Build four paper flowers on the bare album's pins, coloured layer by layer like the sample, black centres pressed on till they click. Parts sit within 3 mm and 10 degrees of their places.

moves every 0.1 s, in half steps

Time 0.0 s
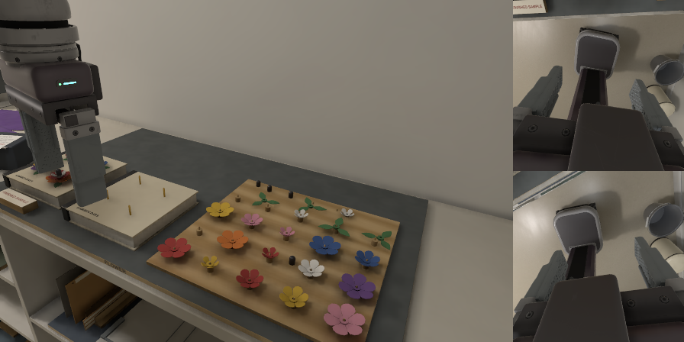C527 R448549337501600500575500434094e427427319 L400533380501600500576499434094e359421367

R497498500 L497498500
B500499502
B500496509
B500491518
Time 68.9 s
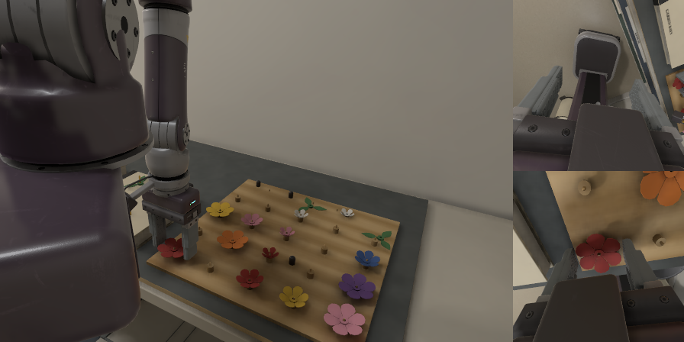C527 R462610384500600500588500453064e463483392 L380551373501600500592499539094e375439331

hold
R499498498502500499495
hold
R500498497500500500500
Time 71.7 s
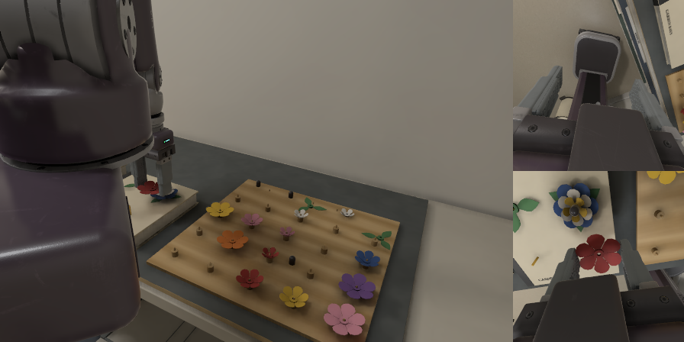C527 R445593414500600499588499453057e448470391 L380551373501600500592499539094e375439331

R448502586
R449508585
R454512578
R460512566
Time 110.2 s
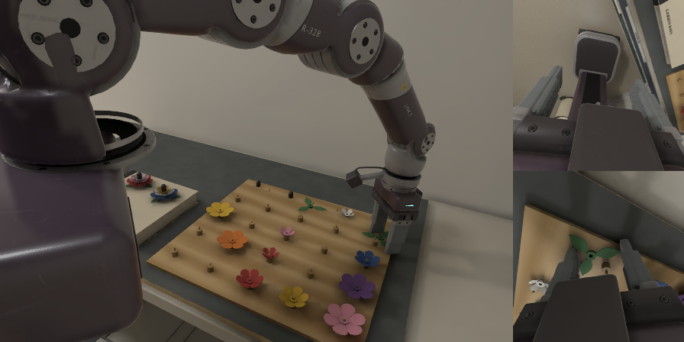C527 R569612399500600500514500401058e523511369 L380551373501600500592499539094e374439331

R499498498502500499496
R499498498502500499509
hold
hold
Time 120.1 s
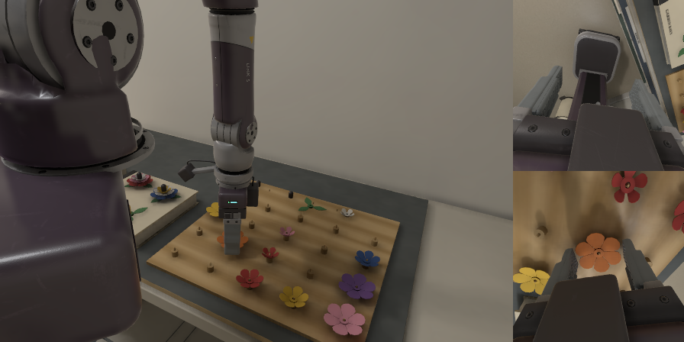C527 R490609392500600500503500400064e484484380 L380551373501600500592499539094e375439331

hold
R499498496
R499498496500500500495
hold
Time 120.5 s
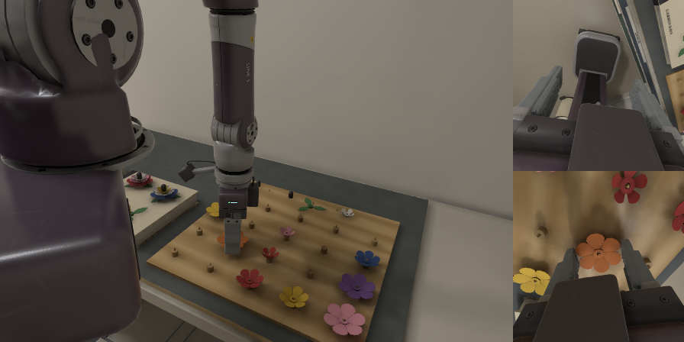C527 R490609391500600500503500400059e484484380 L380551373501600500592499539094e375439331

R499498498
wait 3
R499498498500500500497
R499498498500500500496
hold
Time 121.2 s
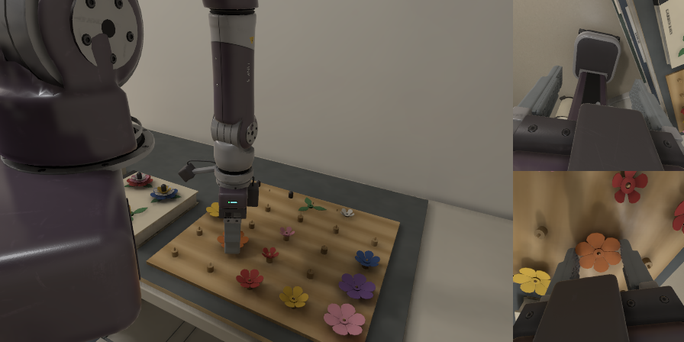C527 R490609392500600500503500400057e484484380 L380551373501600500592499539094e375439331

hold
hold
R500498497500500500496
R500498497500500500509
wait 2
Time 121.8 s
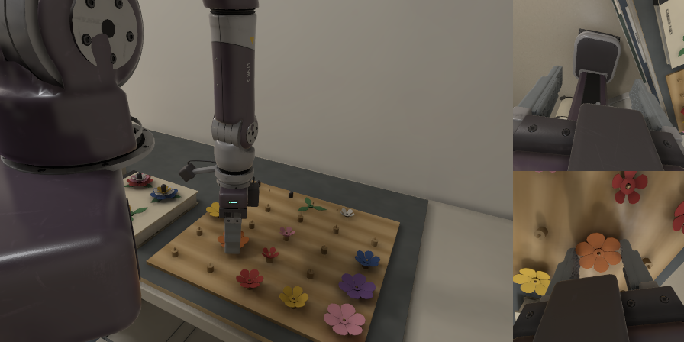C527 R490609392500600500503500400057e484484380 L380551373501600500592499539094e375439331

R498484497
R496466498
R493444501502498499500
R484432502500496500500
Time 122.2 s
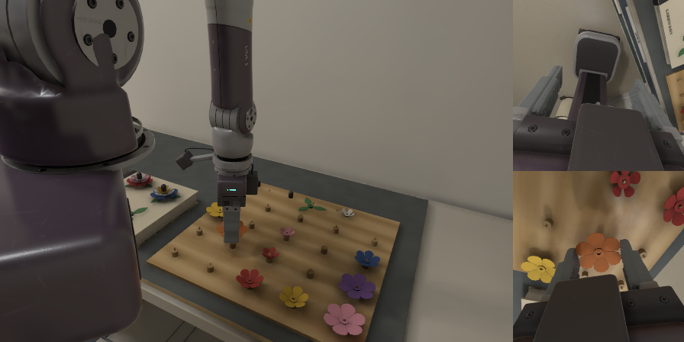C527 R489601392500600501504501400057e483478378 L380551373501600500592499539094e375439331

R455436510500494500500
R423454519498492501500
R403476525498492501500
R397490527500492500500
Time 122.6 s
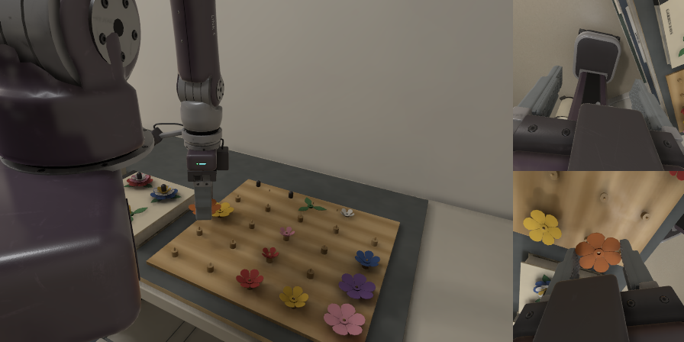C527 R473593396501600500509500400057e471469378 L380551373501600500592499539094e375439331

R395498528500492500500
R394500527501492502500
R394502527500492503500
R396506525500492503500
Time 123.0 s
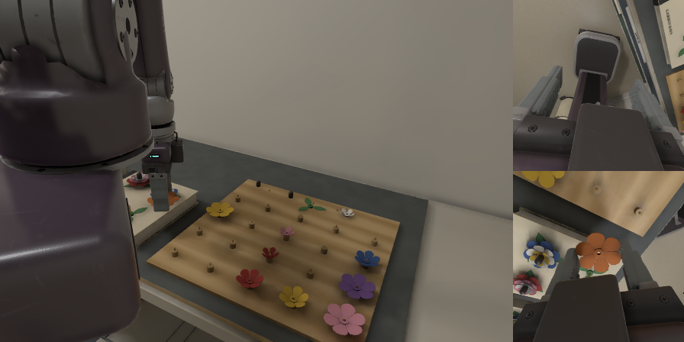C527 R451594402501600500515499401057e455470381 L380551373501600500592499539094e375439331

R406510522501492502500
R418512521501492502500
R437512516501494502500
R456510509501494502500
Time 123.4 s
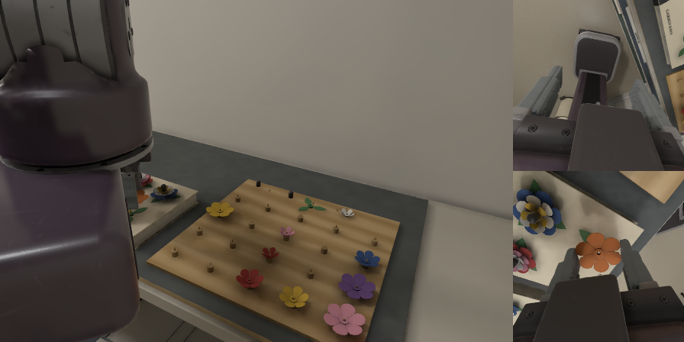C527 R436596406501600500520500402057e443473383 L380551373501600500592499539094e375439331

R478504504
hold
R499498498
hold
R499500498
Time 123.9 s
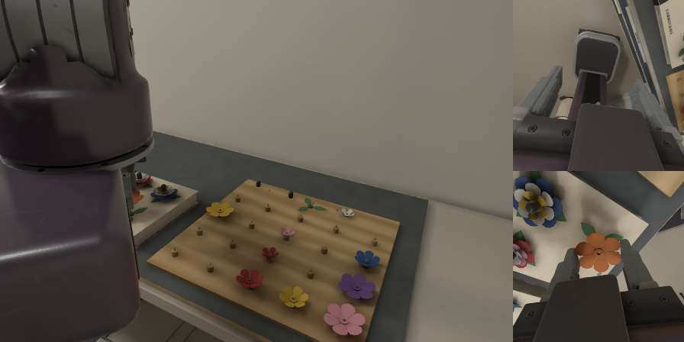C527 R434597407500600500521500402057e441474383 L380551373501600500592499539094e375439331

R500504497
R500508497
R500508497
R499508498
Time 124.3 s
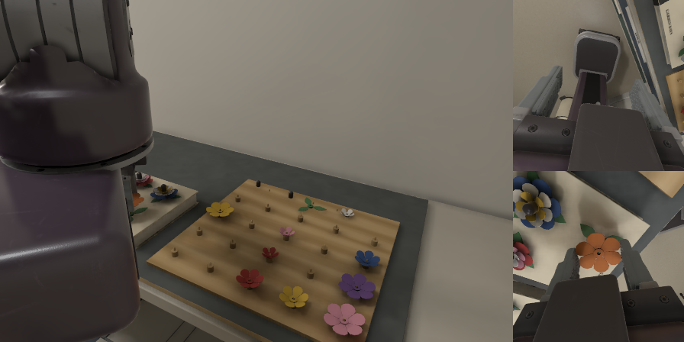C527 R434598407500600500521500402057e441476384 L380551373501600500592499539094e375439331

R499508498
R500508497
R500510497
R500512497
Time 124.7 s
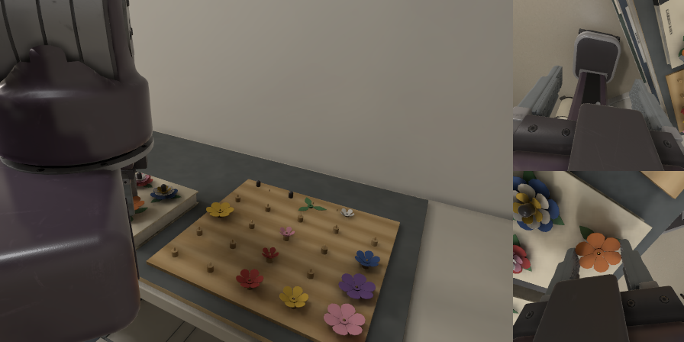C527 R434601407500600500521500402057e441478384 L380551373501600500592499539094e375439331

R500512497
R500512497e502514499 Le500498500
R499510498
R499508498
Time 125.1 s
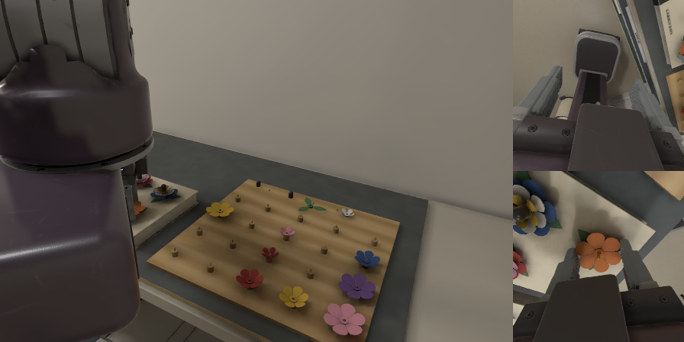C527 R434604407500600500521500402057e441480385 L380551373501600500592499539094e375439331

hold
hold
hold
R500498497500500500510
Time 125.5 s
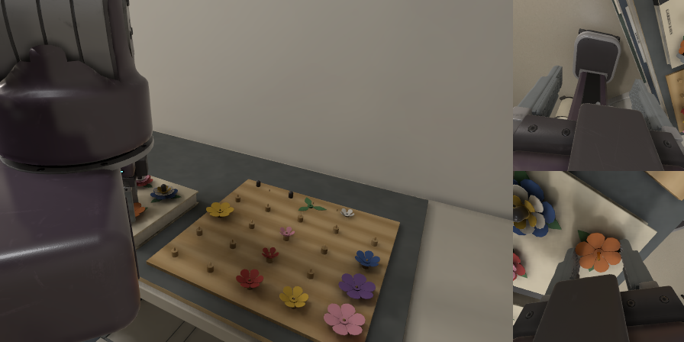C527 R434604407500600500521500402057e440481385 L380551373501600500592499539094e375439331

R500500497500500500507
hold
hold
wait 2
R499478498
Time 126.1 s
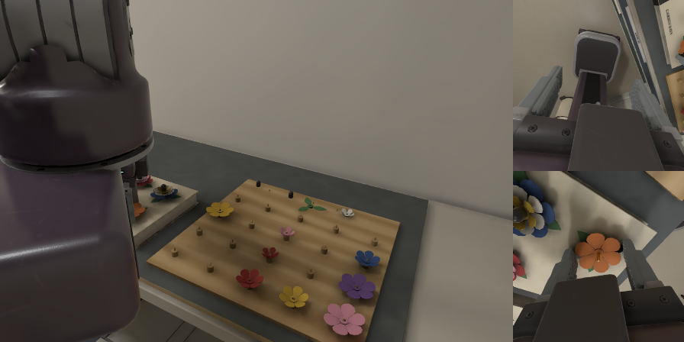C527 R434604407500600500521500402064e440481385 L380551373501600500592499539094e375439331

R502458496
R517444487
R538444473498500501486
R561462458498502501500
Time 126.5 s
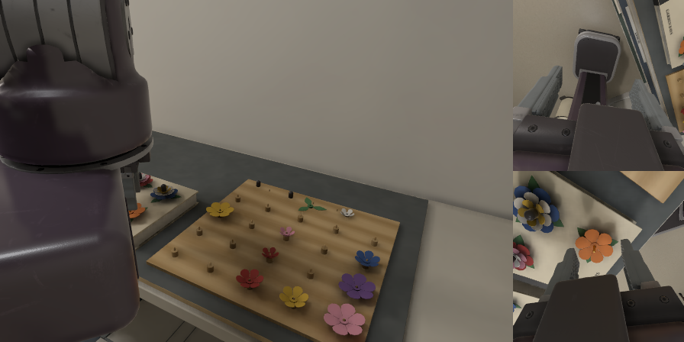C527 R438594404500600500521500402050e444472381 L380551373501600500592499539094e375439331

R583484443500504500500
R592496436500506500500
R594500435499508498500
R594500435499508498500e569494472 Le500498500
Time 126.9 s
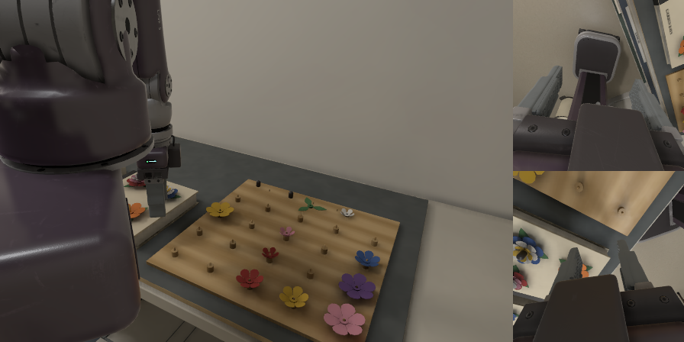C527 R456592393499600500517501401050e457467376 L380551373501600500592499539094e375439331

R594500435499508498500e571498458 Le500498500
R592504436500508500500e570506446 Le500498500
R593512433500508500500e567514443 Le500498500
R592520436499508498500e567522453 Le500498500
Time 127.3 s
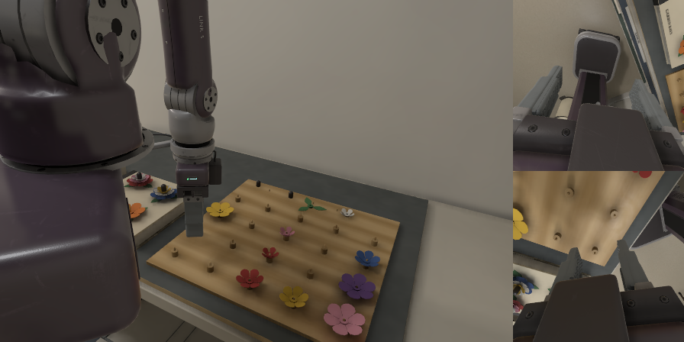C527 R476594380499600501512501401050e471468365 L380551373501600500592499539094e375439332

R589528436499508498500e574524471
R581530442499508498500e569528472 Le500500497
R575528450500508497500
R557520459500506497500
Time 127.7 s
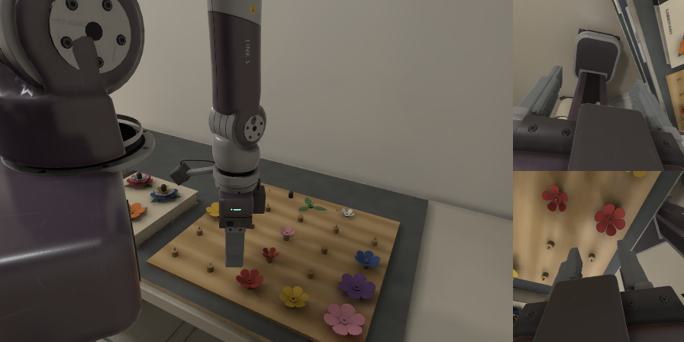C527 R494600368499600500506500400050e486474358 L380551373501600500592499539094e375439331

R538514471500506500500
R519506482
hold
R500500497500500497500
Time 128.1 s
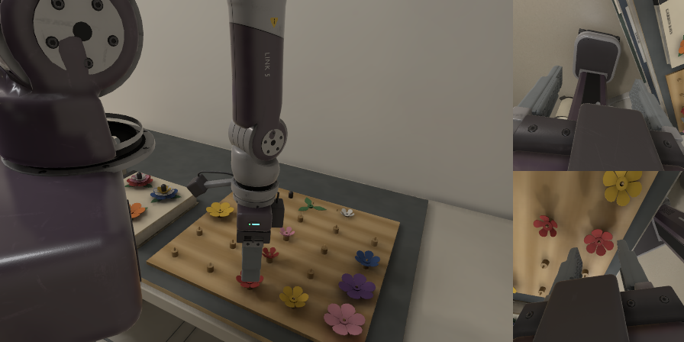C527 R499601364499600500503500400050e489476355 L380551373501600500592499539094e375439331

R499500498
hold
hold
R498506497
